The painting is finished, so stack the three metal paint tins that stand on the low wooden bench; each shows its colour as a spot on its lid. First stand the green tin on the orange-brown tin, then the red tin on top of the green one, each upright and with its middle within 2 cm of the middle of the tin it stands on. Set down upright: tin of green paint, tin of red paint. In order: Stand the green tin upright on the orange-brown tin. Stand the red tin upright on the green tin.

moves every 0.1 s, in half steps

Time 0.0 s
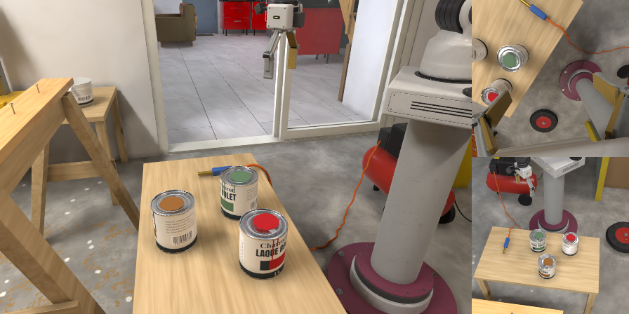C527 R532550473500600500554500584144

hold
R497508495500498500500
R492518490500496502500
R482540479501488506500
R472562470501480513500
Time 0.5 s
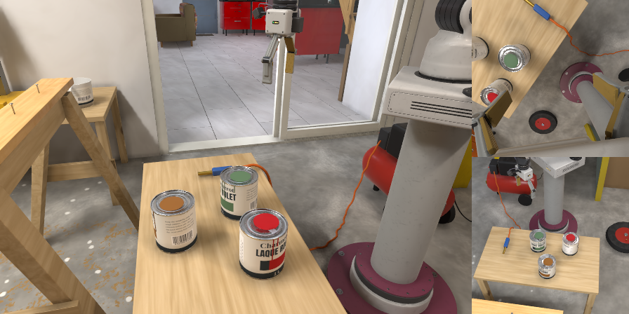C527 R530554471498600500550501587144

R464580460502472519500
R459588457501468523500
R460588455500466525500
R461586457502464525500
R463582458503464528500
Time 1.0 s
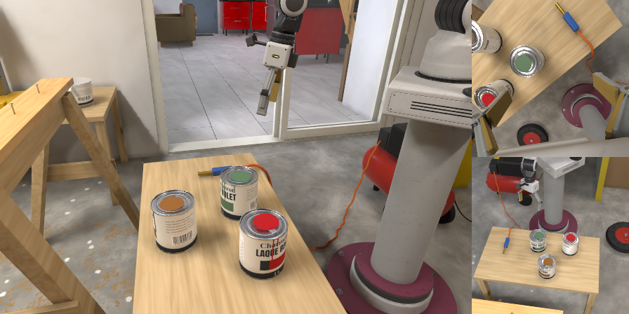C527 R521573461481598499526506596144

R463582458503464528500
R461582457503466528500
R461584457505466528500
R460586455505466528500
R458590453507466529500
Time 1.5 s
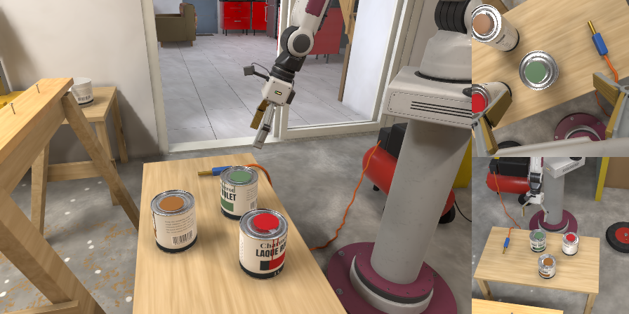C527 R512592452463593494498505600144

R458588453506470526500
R464582456505474522500
R471566466502482517500
R480548474501488511500
R487528486501494506500
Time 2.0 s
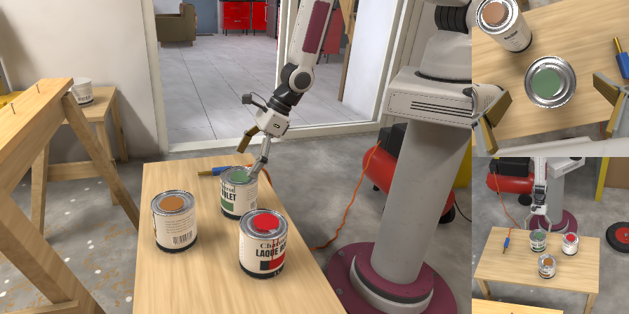C527 R506608443452587490481500598144

R493512494
hold
hold
R500502500
R498512500
R494528501
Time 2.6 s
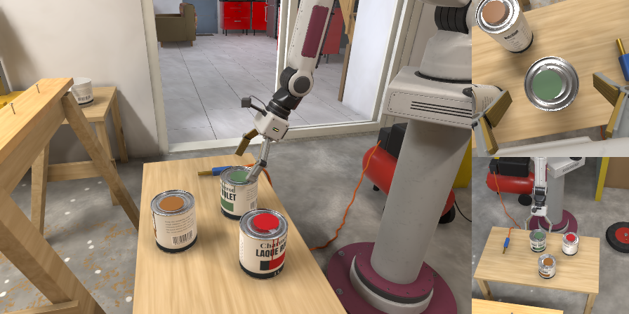C527 R505610443451587490481500598144

R488552499
R484570500
R484574498
R486566499500500500460
R488546497500500502460
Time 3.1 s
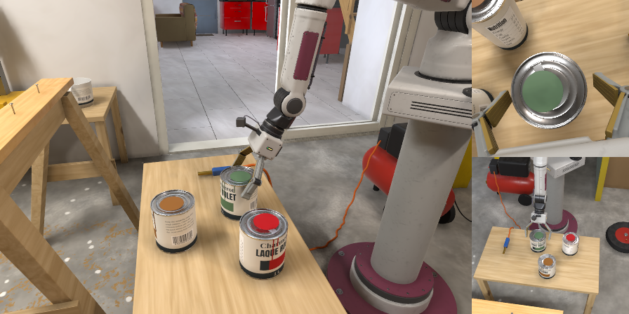C527 R501624443451587490481500598144

R492532498500500502460
hold
R498506500
R500500500500500500460
R500500500500500500460
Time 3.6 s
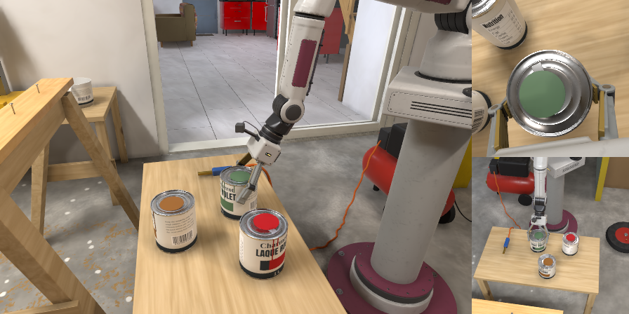C527 R501627442451586490481500598109

R500500502502500499490
R500500502502500499490
R500500502502500500490
hold
hold
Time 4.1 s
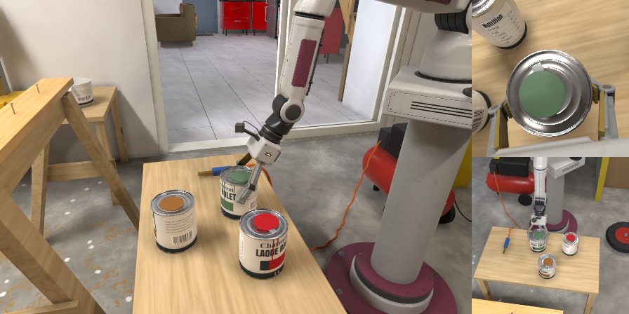C527 R501627442451586490480500598109

hold
R500486500
R498468500
R495434497500500500500
R487402493
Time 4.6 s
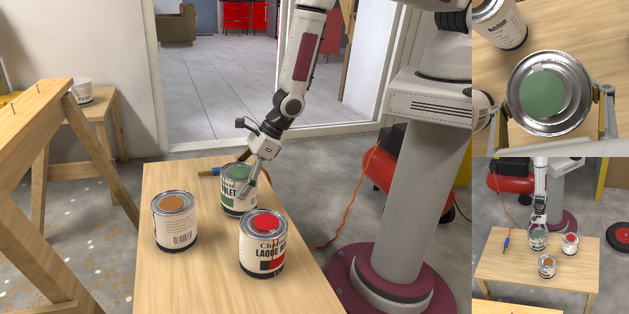C527 R501621442451587490481500598109

R483372487500498500500
R472364479
R459366467500496502500
R445380457500494502500
R429398445500492502500
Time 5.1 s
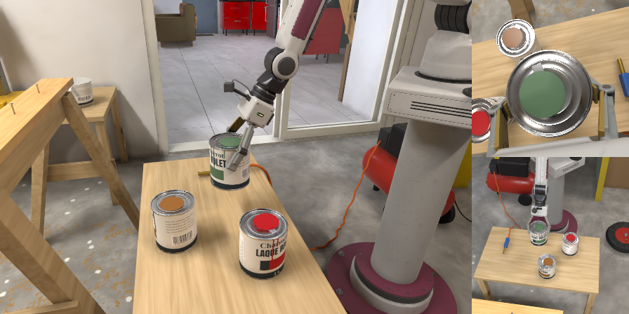C527 R493595436452587489478500597109

R417414436500492502500
R407436427500492502500
R401452424499492504500
R402472422499492504500
R405484427499494504500
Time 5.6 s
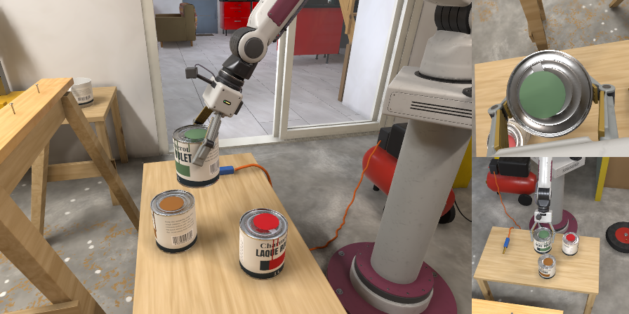C527 R472585420453587486472500596109

R417492434500494502500
R430496448
R449496463499496504500
R467496473
R484492488
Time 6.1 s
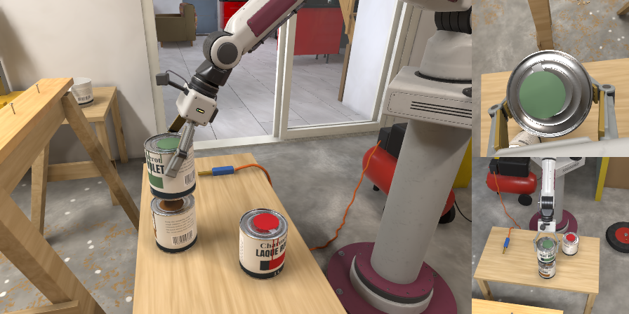C527 R459586410453587485469500595109

R493490496
hold
hold
hold
R500504498
R499516498
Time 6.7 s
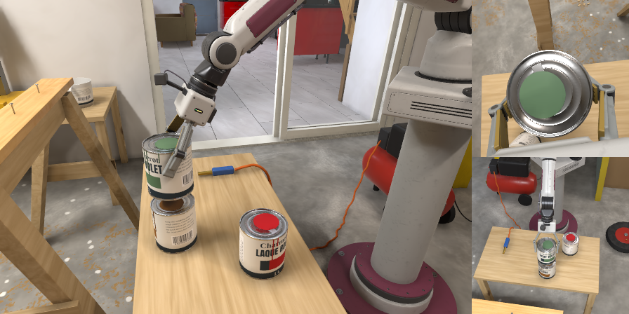C527 R458586410452586485469500595109

R499530498
R498532500
R500528500
R500530500498500500535
R500522500
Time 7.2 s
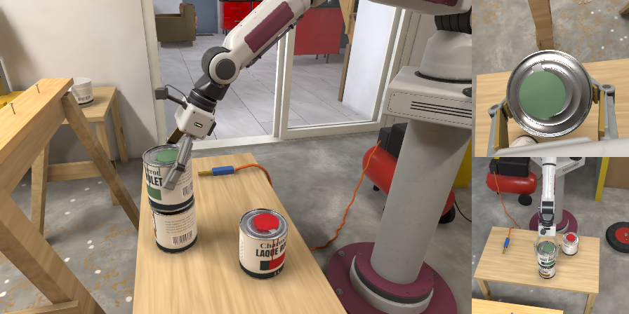C527 R458594409452586485469500595109

R500514500
hold
hold
hold
R504506501
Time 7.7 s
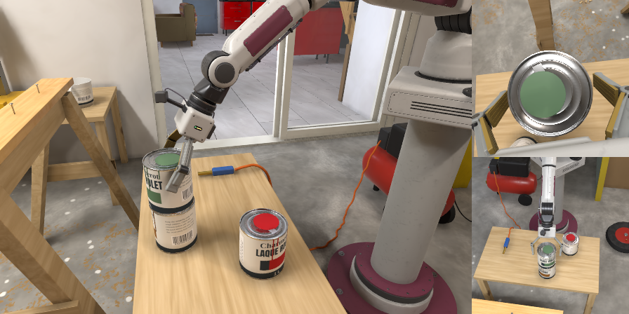C527 R458595409452586484469500595144

hold
hold
hold
R508490502
R516478504
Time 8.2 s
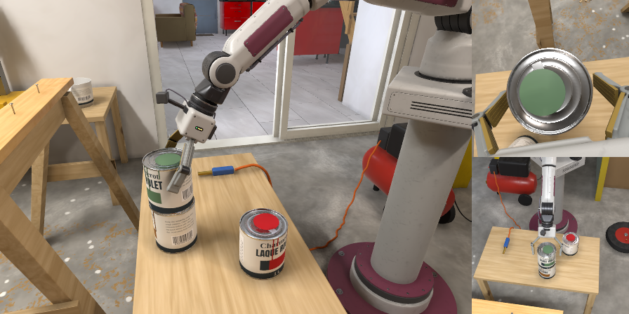C527 R459595409452586484469500595144

R532458506
R550450504502498500500
R577448498502496500500
R597462489500494498500
R608486479500492498500
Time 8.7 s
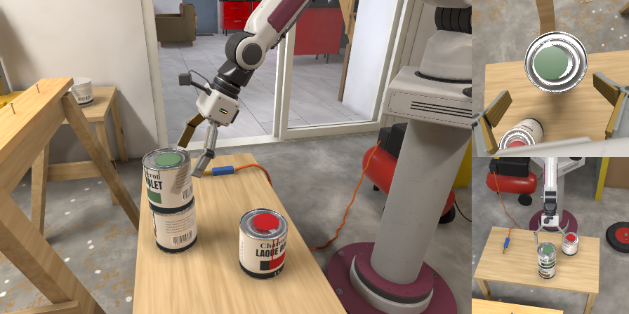C527 R474585409452586483467500594144

R612510470500490498500
R610532463500488498500
R607546460500486498500
R601556459500486498500
R597564456500486498500
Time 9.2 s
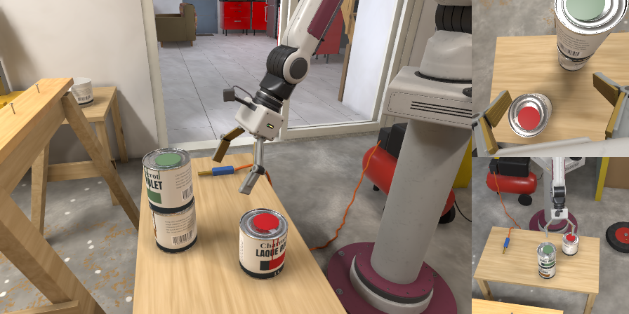C527 R497594401454586479458500591144

R592568455500488500500
R587570456500486500500
R576564461500488500500
R562556468500490498500
R545542476500492498500
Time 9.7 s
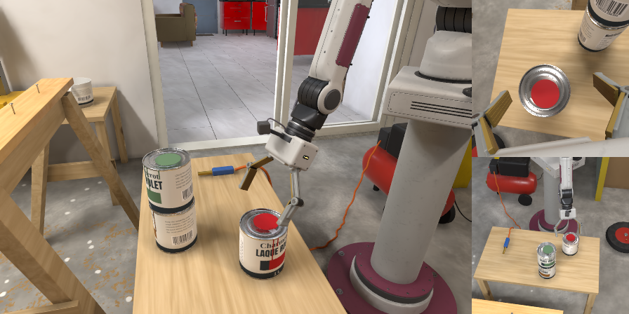C527 R515608392457587475450499586144

R529528484
R516514492498496500500
R507506498
hold
hold
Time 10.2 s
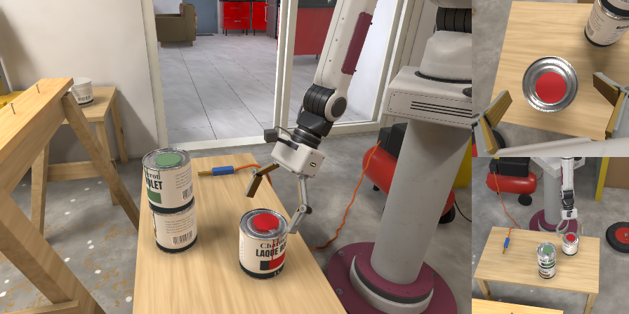C527 R518611391457587474448500585144

R496510499
R494524499
R491548496
R487562495
R485566492
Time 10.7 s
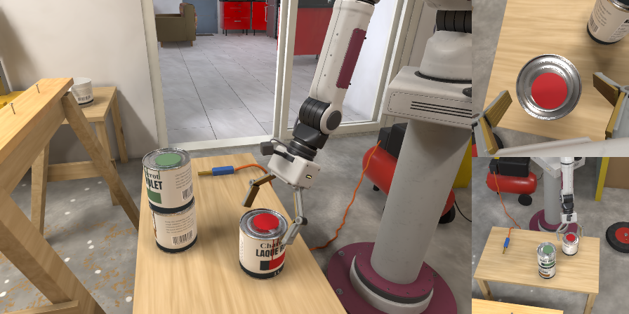C527 R516619390458587474448500585144

R487556493500500500460
R491540494500500500460
R495528497500500500460
R496514499
hold
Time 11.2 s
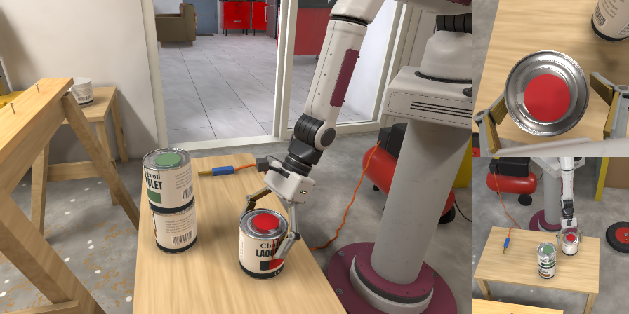C527 R514627389458587474448500585124

R500500500500500502460
R500500502500502500460
R500502502500502500490
R500502502502502500490
R500502502502500500490
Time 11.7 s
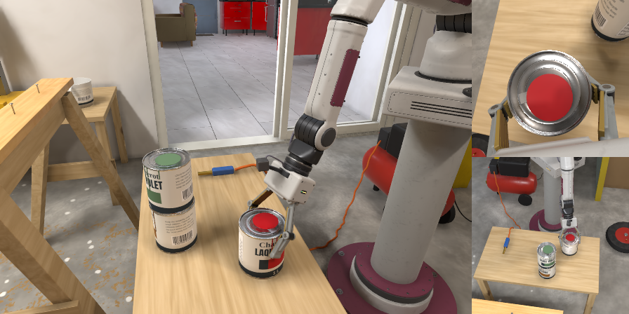C527 R514627389457587474448500586109

hold
hold
hold
R500488500
R498470500
R498438501
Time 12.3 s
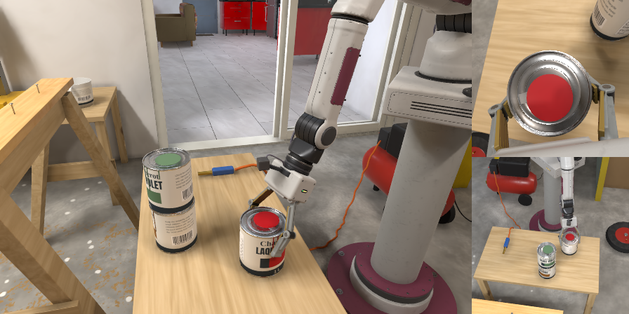C527 R514625390458587475448500585109

R492404498
R493374502498502501500
R491366502
R486362505
R482366506500502500500
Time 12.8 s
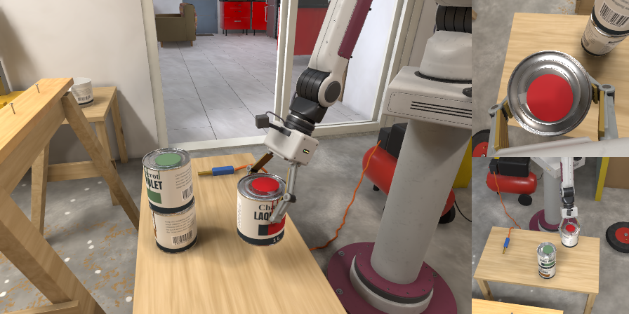C527 R513599390457587474449500586109

R475366508500504500500
R469368509500504502500
R460370513500506502500
R453374517500506502500
R441380521500508502500
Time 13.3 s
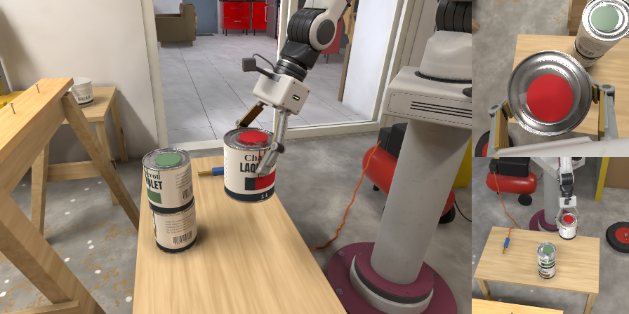C527 R505572393457587477452500588109

R432388524500510502500
R419402529500510502500
R409414535500512502500
R398434539498512501500
R391450541500514502500
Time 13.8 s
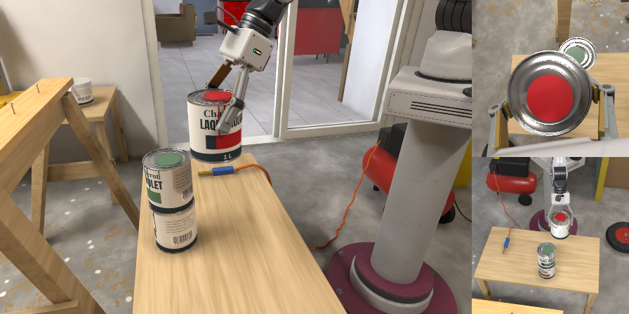C527 R485554400455587480460500592109

R387470542500512502500
R387482542499512504500
R398494539499510504500
R414500532499510504500
R439500522
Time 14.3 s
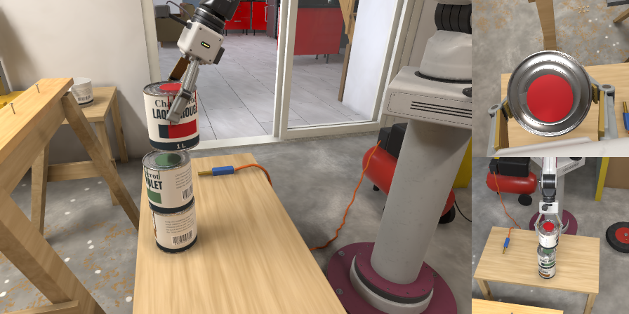C527 R462553409453587484468500595109

R459498515
R480494507500502502500
hold
R498492500
hold
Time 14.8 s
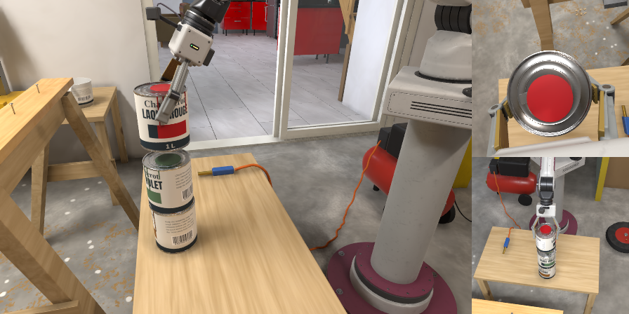C527 R458554410452587485469500595109

hold
R500502498
R499514494
R498528493
R499534496
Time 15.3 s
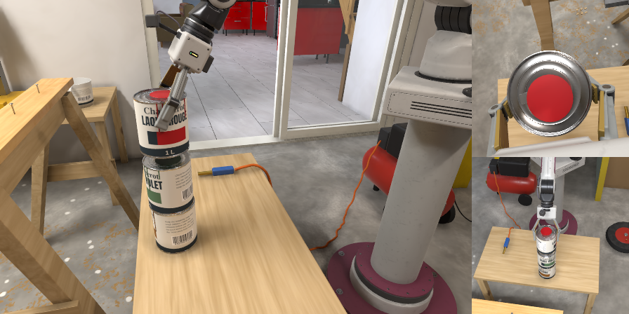C527 R458558409452587485469500595109

R500530500
R500532500500500500535
R500520500
R500512500
hold
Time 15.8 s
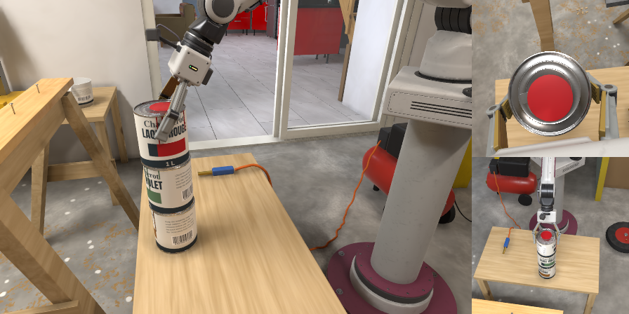C527 R457563409452586484469500595122

hold
hold
hold
hold
hold
hold
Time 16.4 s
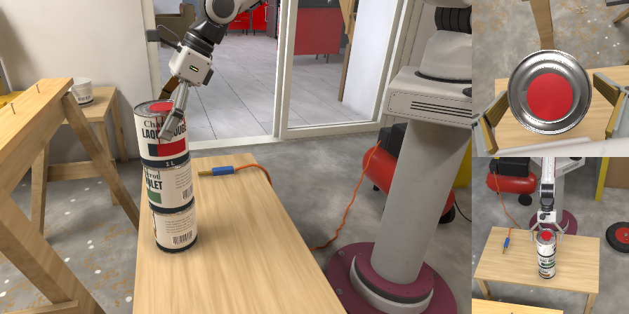C527 R457564409452587485469500595144

hold
hold
R508488502
R515472506
R531444510
R542420514
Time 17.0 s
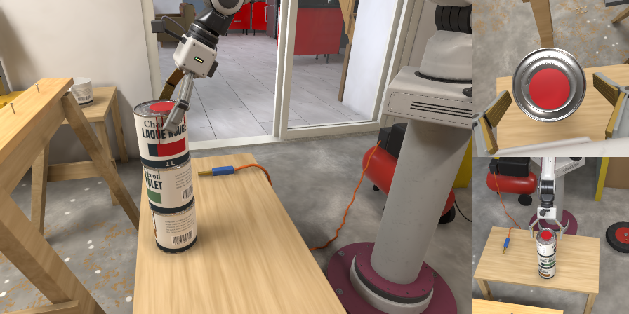C527 R461558410452586485469500595144

R555398518
R559392519
R557398518
R550412516
R536434511
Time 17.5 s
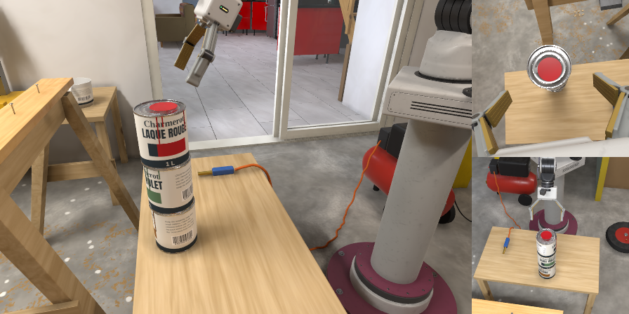C527 R473536414452586485469500595144

R525456508
R514478503
hold
hold
hold
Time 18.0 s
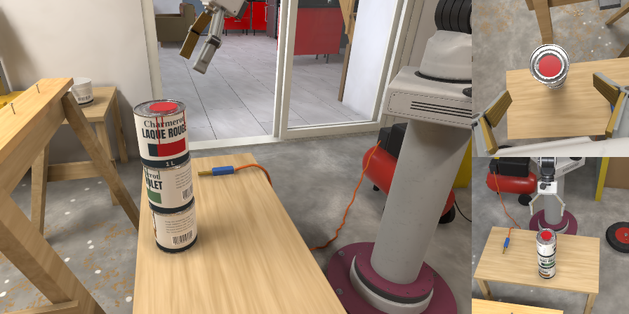C527 R476532415452587485469500595144

hold
hold
hold
hold
hold
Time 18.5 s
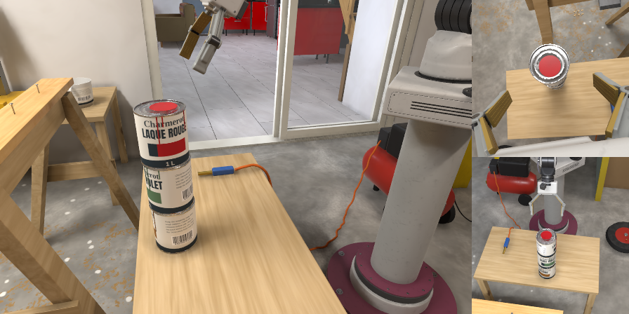C527 R475532415452587485469500595144

done
